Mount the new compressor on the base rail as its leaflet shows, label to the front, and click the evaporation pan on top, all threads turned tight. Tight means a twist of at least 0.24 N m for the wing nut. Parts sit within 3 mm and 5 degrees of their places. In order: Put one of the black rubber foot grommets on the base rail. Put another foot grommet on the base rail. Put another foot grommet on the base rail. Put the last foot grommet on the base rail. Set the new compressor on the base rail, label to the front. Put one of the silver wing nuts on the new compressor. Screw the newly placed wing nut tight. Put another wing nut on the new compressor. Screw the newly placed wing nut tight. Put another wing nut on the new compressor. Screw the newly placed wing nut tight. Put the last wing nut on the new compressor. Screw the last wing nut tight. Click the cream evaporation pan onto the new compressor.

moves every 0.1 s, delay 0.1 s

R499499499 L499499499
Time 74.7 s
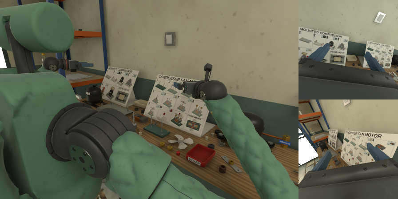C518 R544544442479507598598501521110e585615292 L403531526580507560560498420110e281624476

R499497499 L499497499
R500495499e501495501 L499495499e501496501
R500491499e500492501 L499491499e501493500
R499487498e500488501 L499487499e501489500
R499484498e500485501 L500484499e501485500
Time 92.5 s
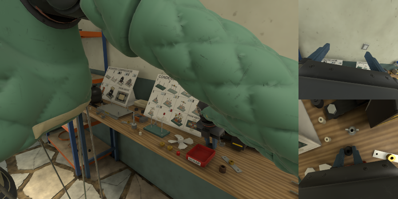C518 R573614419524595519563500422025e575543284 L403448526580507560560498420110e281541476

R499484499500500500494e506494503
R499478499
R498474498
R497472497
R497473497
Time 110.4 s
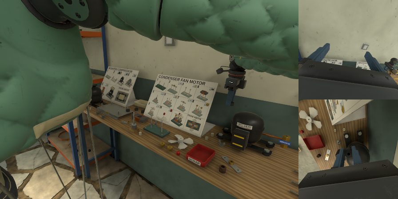C518 R593569435495600505567500574023e599507306 L403448526580507560560498420110e281541475

R484498483
R491499491
hold
hold
hold
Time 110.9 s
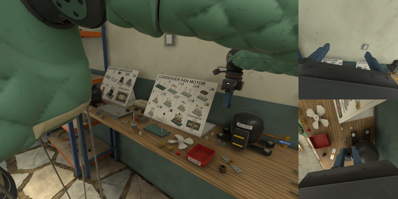C518 R589569431494600505567500574023e599505302 L403448526580507560560498420110e281541476

hold
B502506500
B504517500
B507528499
B510538499
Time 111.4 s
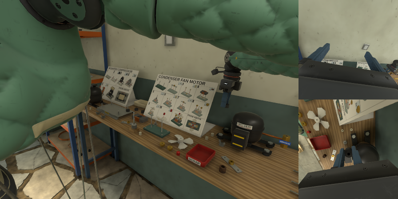C518 R585569435494600505567500574023e594505307 L400447530580507560560498420110e276541480

B513547499
B514552499
B514555499
B514555499
B513551499
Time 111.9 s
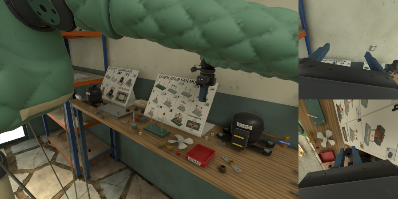C518 R563568455494600505567500574023e573505326 L378448552580507559559497420110e256541501

B512546500
B510538500
B507527500
B504515500
hold
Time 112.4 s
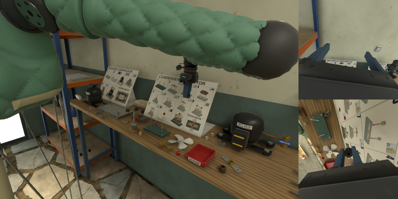C518 R550568468495600504567500574023e559504338 L364449564580507559559497419110e243540514

hold
hold
hold
hold
R497498501
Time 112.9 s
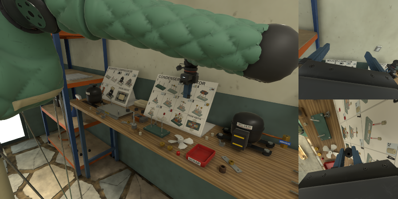C518 R550569467494600505567500574023e559505339 L366448563580507559559498420110e243541514

hold
hold
hold
hold
R490501503500502500500
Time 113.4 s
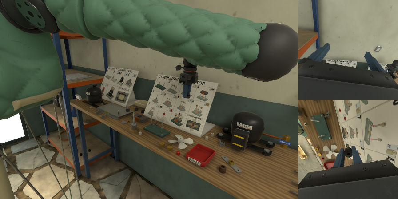C518 R550568467494600505567500574023e559505338 L365448563580507559559498419110e243541514

R479504508500504500500
R468507512500507500500
R460509515500509500500
R454511516500510499500
R451511516500512500500
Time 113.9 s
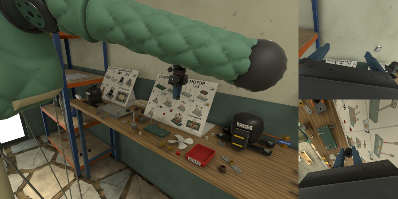C518 R532574474495600505577500564023e558515347 L365448564580507559559498420110e243541514

R451511515500513500500
R451512516500514500500
R452512516500514500500
R451512515500514500500
R450512515501515500500
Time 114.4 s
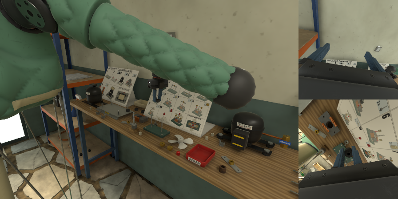C518 R505581483497600506591500541023e553533363 L365448564580507559559498420110e243541514

R453512515501515500500
R452512515500514500500
R451512515500514500500
R453512515500514500500
R452513515500514500500
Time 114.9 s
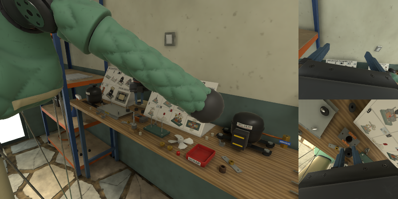C518 R479588492499600507599500514023e542551381 L365448564580507559559497420110e243541514

R452513515500513500500
R452513514500512500500
R455512514501511500500e476519535
R460511512501510500500e484509534
R470508509500507500500e486507527
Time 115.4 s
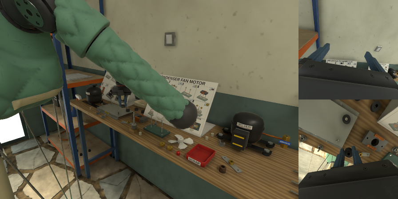C518 R454596501501600507600500491023e529564399 L365448564580507559559497420110e243540514

R480504505500504500500
R490501502
hold
hold
hold
